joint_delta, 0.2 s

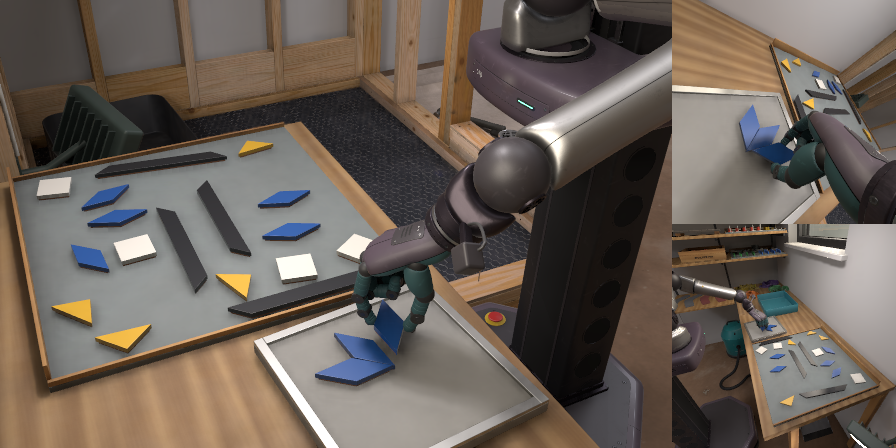R joints -94 81 -69 99 51 42 57, 460 270 53, 0 0 -100, 77 -64 0, 18, tips 15 24 124, 15 70 125, 7 44 67, -10 41 60, -22 40 55. Torso joints 692. Base. Camera 794 858 650, -34 -75 -57, -91 41 0

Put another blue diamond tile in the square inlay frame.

R500507510501511488509485t500505499i501495499m500500500r500500500l500500500 B500500500
